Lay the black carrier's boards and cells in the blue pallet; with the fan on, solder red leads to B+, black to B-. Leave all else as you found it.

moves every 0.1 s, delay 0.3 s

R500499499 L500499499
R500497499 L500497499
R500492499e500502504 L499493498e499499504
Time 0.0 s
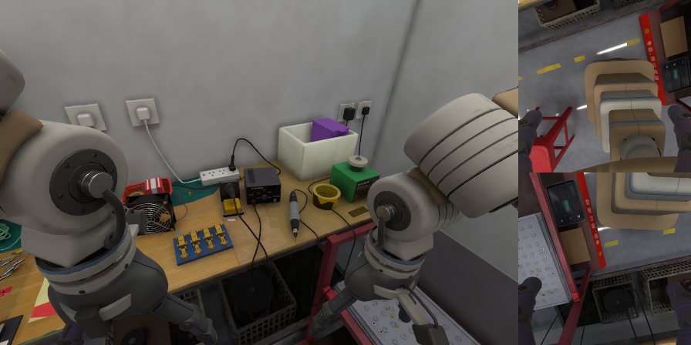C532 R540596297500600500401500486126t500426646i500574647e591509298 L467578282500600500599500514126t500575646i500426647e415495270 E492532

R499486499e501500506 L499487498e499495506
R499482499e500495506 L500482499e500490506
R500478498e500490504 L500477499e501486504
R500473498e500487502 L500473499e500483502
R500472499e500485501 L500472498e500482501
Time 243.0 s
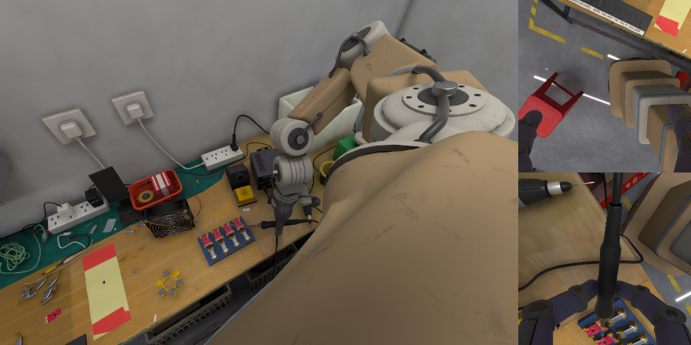C550 R514652331494600501488500401012t500487645i500516645e552549360 L406587210500600500557500582126t500575646i500426647e397502159 E445550

hold
hold
hold
hold
hold
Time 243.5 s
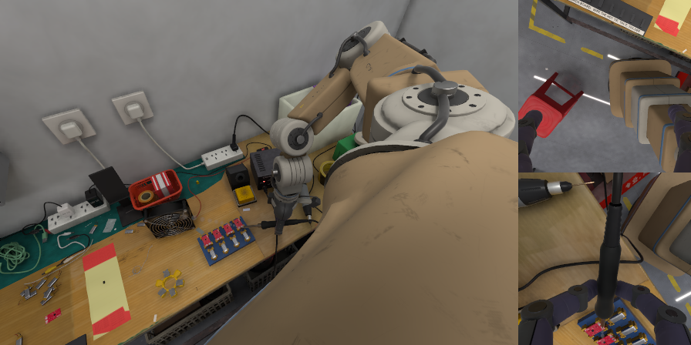C550 R514652331494600501488500401012t500487645i500516645e552549360 L406587210500600500557500582126t500575646i500426647e397502159 E445550

hold
hold
hold
hold
R501498500
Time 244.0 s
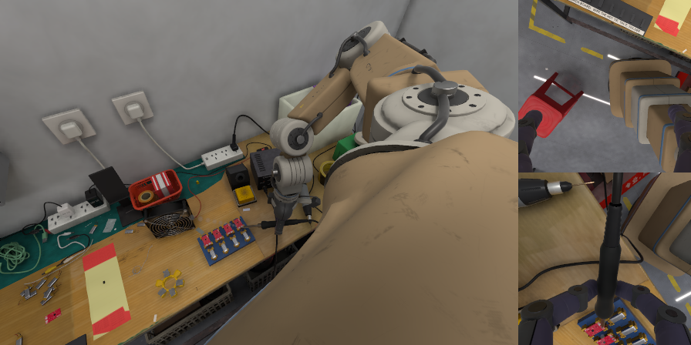C550 R514652331494600501488500401012t500487645i500516645e552549360 L406587210500600500557500582126t500575646i500426647e397502159 E445550

R502496500
R504495501
R504498501
R503501501
R502502500
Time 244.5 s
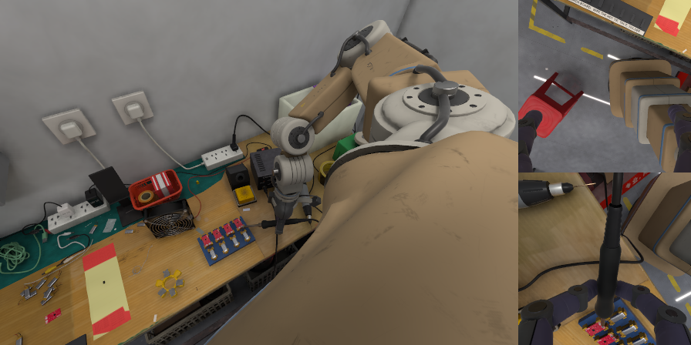C550 R515651331494600501488500401012t500487645i500516645e552549360 L406587210500600500557500582126t500575646i500426647e397502159 E445550

hold
hold
hold
hold
Rt500530482i500455469
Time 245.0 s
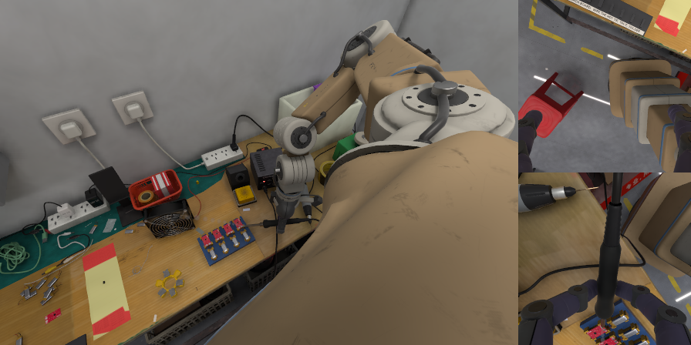C550 R516652332494600501488500401012t500487645i500516645e554549360 L406587211500600500557500582126t500575646i500426647e397502159 E445550

hold
hold
hold
hold
hold
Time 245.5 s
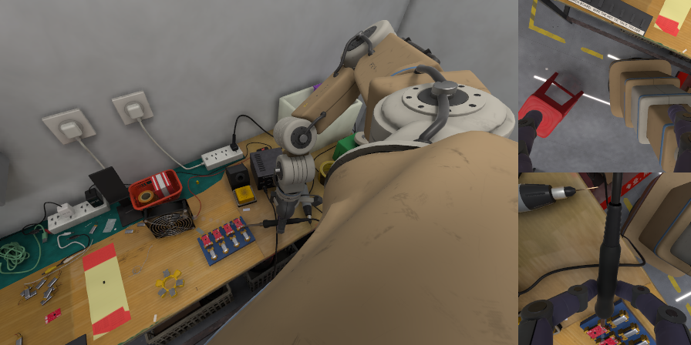C550 R516652332494600501488500401012t500487645i500516645e554549360 L406587211500600500557500582126t500575646i500426647e397502159 E445550

hold
hold
hold
hold
hold
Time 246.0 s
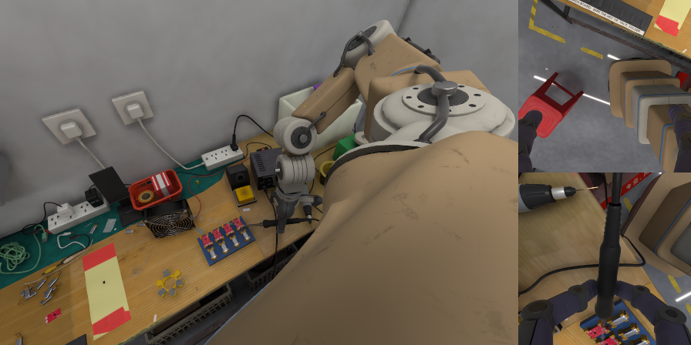C550 R516652332494600501488500401012t500487645i500516645e554549360 L406587210500600500557500582126t500575646i500426647e397502159 E445550

hold
R500492494500505500500
R499486488500512500500
R498484484500521501500
R496485483501528501500
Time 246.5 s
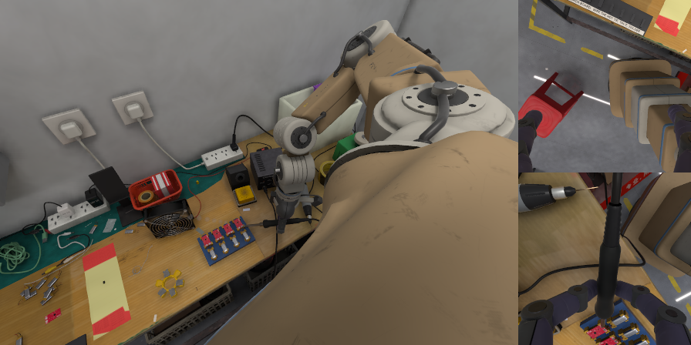C550 R516652331494600501487500401012t500487645i500516645e554549360 L406587210500600500557500582126t500575646i500426647e397502159 E445550

R495486490501532501500
R493488500500532501500
R487491504500532501500
R480492505501532501500
R475493508501530501500
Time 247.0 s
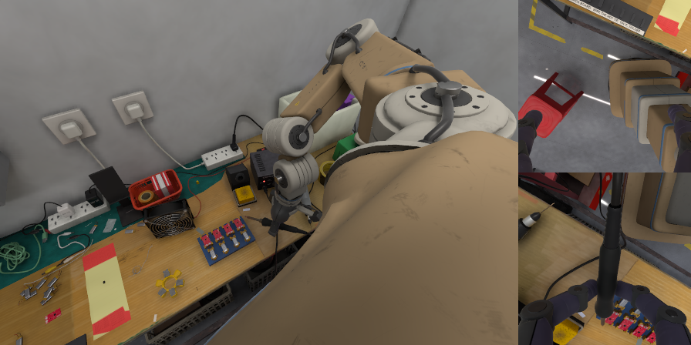C550 R514644326493600505444500417012t500487645i500516645e547548361 L406587211500600500557500582126t500575646i500426647e397502160 E445550

R472493513501529500500
R478493518501521500500e484490500
R486493521501511501500e500489501
R494494520500505501500
R498495515
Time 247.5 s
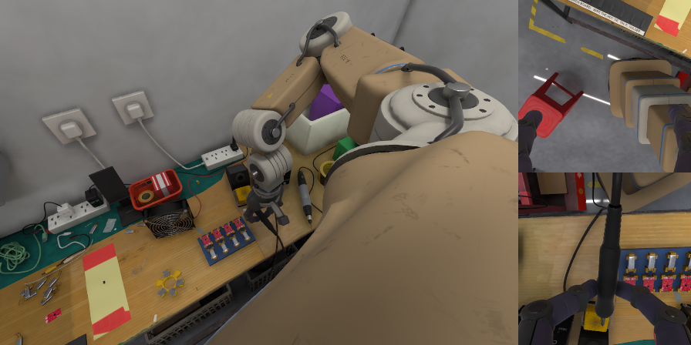C550 R502641331496599509409500458012t500487645i500516645e534546362 L406587211500600500557500582126t500575646i500426647e397502160 E445550

R500497508
R500498502
hold
hold
hold
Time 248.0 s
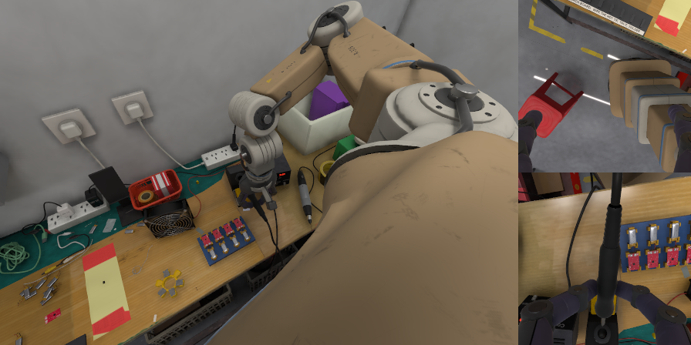C550 R499639339496599509406499465012t500487645i500516645e537542362 L406587210500600500557500582126t500575646i500426647e397502159 E445550

hold
hold
hold
hold
hold
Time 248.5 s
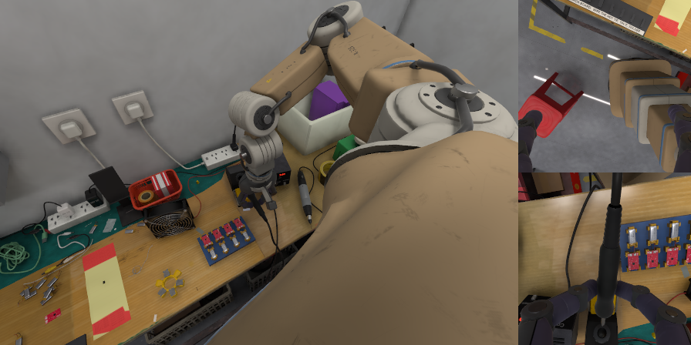C550 R499639339496599510406499465012t500487645i500516645e537542362 L406587210500600500557500582126t500575646i500426647e397502159 E445550

hold
hold
hold
hold
hold
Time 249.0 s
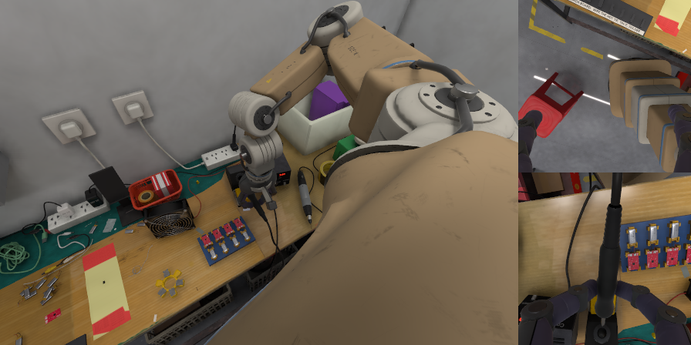C550 R499639339496599510406499465012t500487645i500516645e537542362 L406587210500600500557500582126t500575646i500426647e397502159 E445550

hold
hold
hold
hold
hold
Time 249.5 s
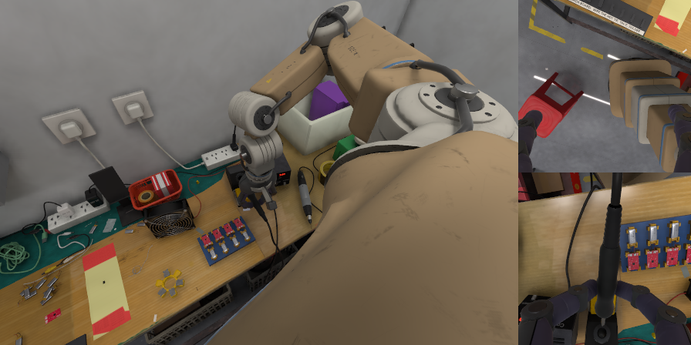C550 R499639339496599510406499465012t500487645i500516645e537542362 L406587210500600500557500582126t500575646i500426647e397502159 E445550

hold
hold
hold
hold
hold
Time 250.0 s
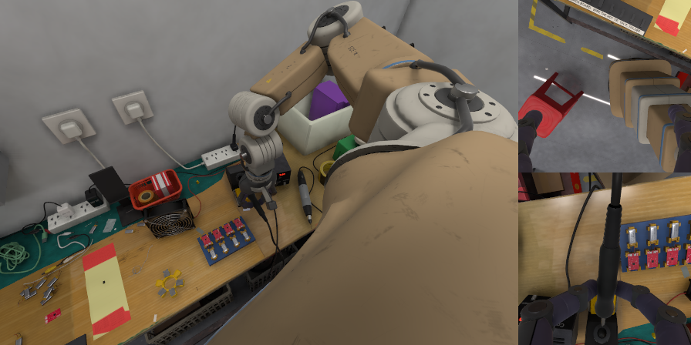C550 R499639339496599510406499465012t500487645i500516645e537542362 L406587210500600500557500582126t500575646i500426647e397502159 E445550

hold
hold
hold
hold
hold
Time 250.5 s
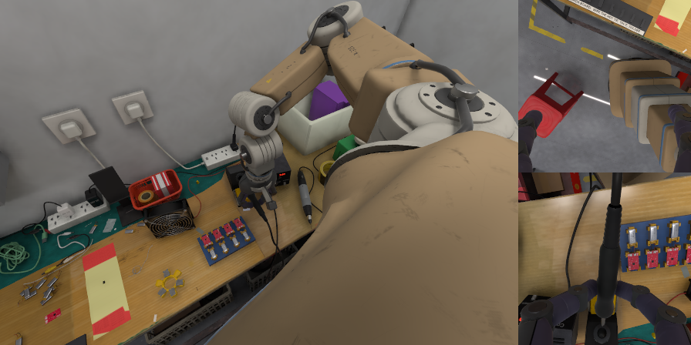C550 R499639339496599510406499465012t500487645i500516645e537542362 L406587210500600500557500582126t500575646i500426647e397502159 E445550

hold
hold
hold
hold
hold
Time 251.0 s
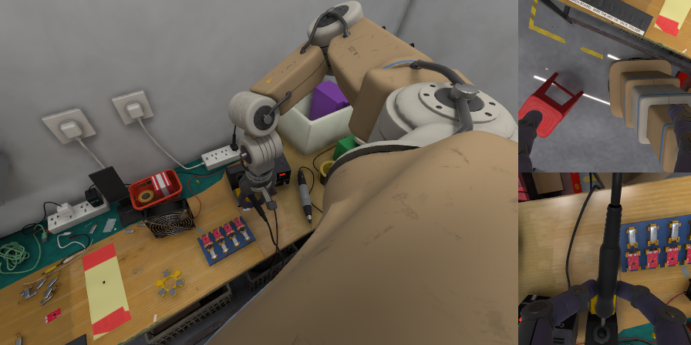C550 R499639339496599510406499465012t500487645i500516645e537542362 L406587210500600500557500582126t500575646i500426647e397502159 E445550

hold
hold
R503508501500496500500
R506517503500493500500
R509522505500490499500
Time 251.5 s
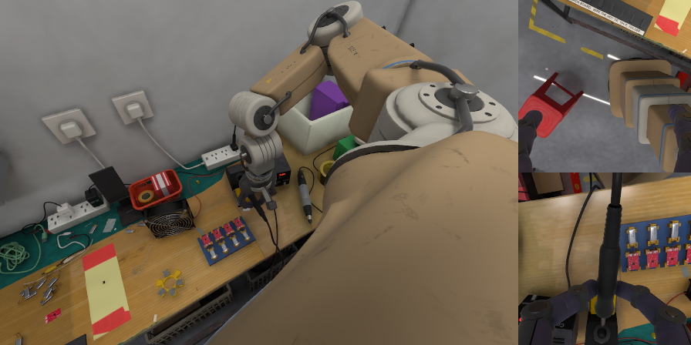C550 R499639339496599510406499465012t500487645i500516645e537542362 L406587210500600500557500582126t500575646i500426647e397502159 E445550

R510521505500489500500
R509516503500491500500
R508511501500494500500
R507505496500497500500
R506501492
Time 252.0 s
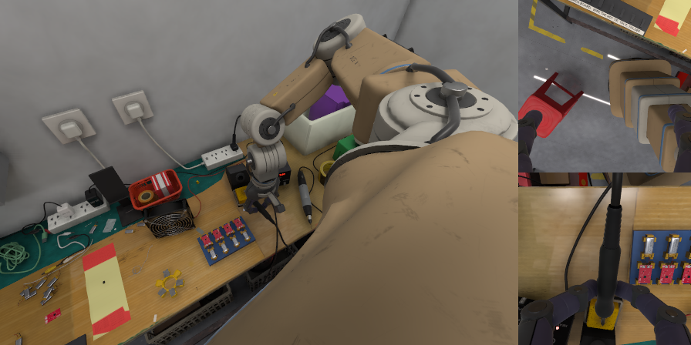C550 R502649341495600509413500451012t500487645i500516645e540547362 L406587210500600500557500582126t500575646i500426647e397502159 E445550

R506498490
R506498490
hold
hold
hold
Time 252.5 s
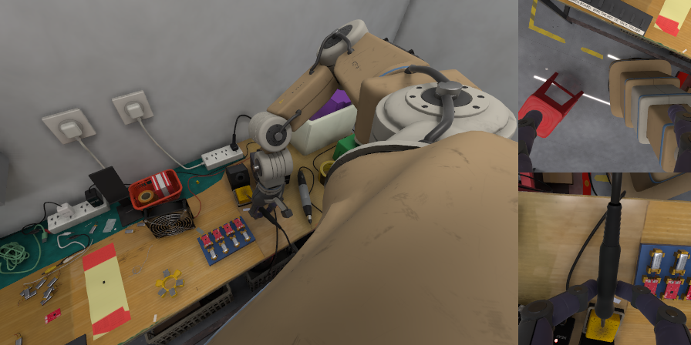C550 R506651339495600509415500447012t500487645i500516645e543549361 L406587210500600500557500582126t500575646i500426647e397502159 E445550

hold
hold
hold
R502489493
R501480486
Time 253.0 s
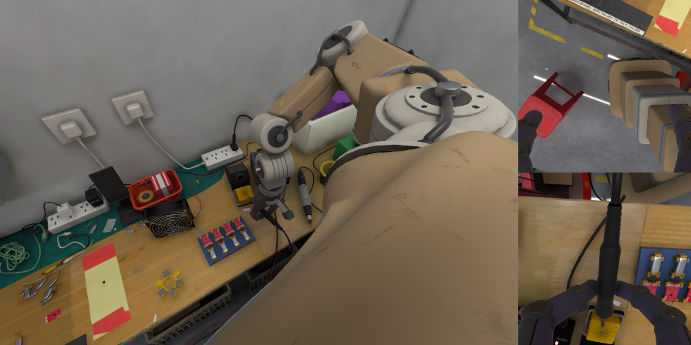C550 R506651338495600508415500447012t500487645i500516645e543549361 L406587210500600500557500582126t500575646i500426647e397502159 E445550

R496480477500499500500e477493501
R489484469500498500500e457496498
R482488462500495499500
R476492458499493499500
R471496459498492499500
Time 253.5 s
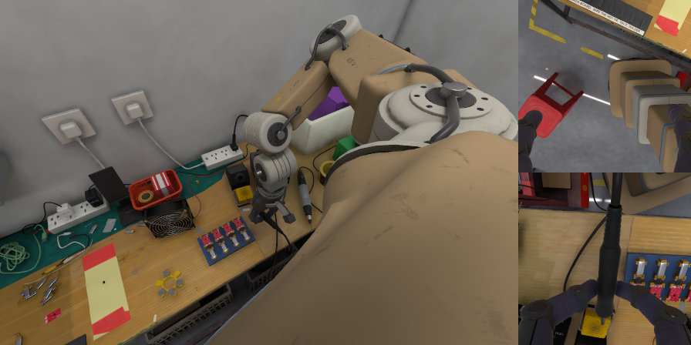C550 R505645331494599508415500447012t500487645i500516645e539547362 L406587210500600500557500582126t500575646i500426647e397502159 E445550

R468498463498491498500
R464499469499490499500
R460499473498490499500
R459500476498491499500
R457501476498491499500e468497474
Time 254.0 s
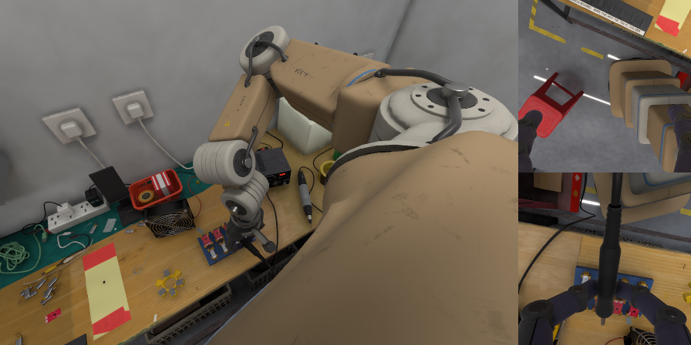C550 R490642311496600506424501435012t500487645i500516645e507549354 L406587210500600500557500582126t500575646i500426647e397501160 E445550

R457502476499490499500
R457504478499490500500
R461506480498492500500
R465509482499493500500
R466512482
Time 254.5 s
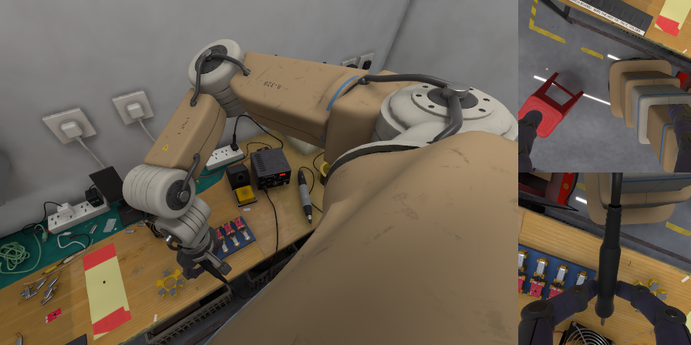C550 R467644298498600503437501422012t500487645i500516645e488549340 L406587210500600500557500582126t500575646i500426647e398501160 E445550

R466514482500498501500
R472512484
R480509488
R490505494
hold
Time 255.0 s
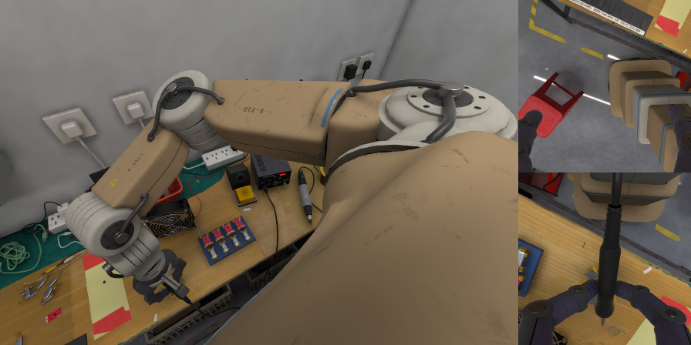C550 R447650288499600501444501417012t500487645i500516645e478553324 L406587210500600500557500582126t500575646i500426647e398502160 E445550

hold
hold
R501498500
hold
hold
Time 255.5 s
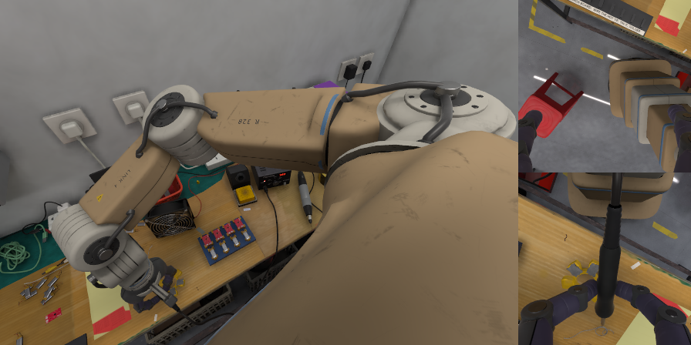C550 R443653285498600502444500417012t500487645i500516645e475555318 L406587211500600500557500582126t500575646i500426647e398501160 E445550

R497500504
R493502508
R493503508
R495503505
R499504502
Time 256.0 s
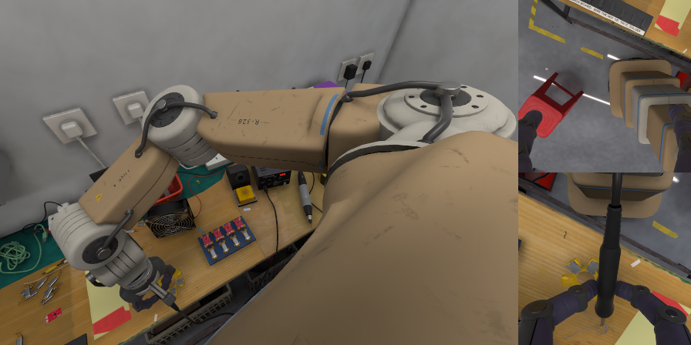C550 R442653286498600502444500417012t500487645i500516645e475555318 L406587211500600500557500582126t500575646i500426647e398501160 E445550

R502504500
R503502499
R503500499
R503499499
hold
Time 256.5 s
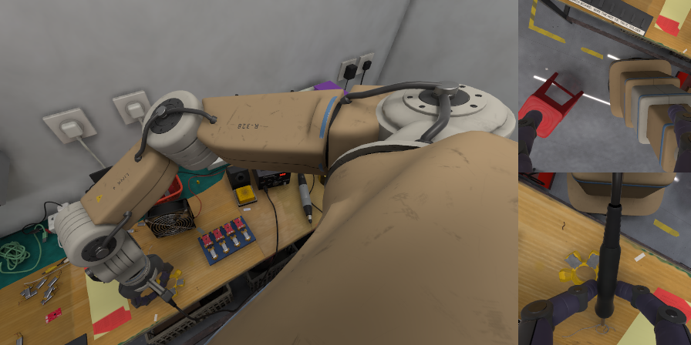C550 R440656288498600502444500417012t500487645i500516645e475556317 L406587211500600500557500582126t500575646i500426647e398501160 E445550

R502498500
R502498500
R502498500
hold
R502499500
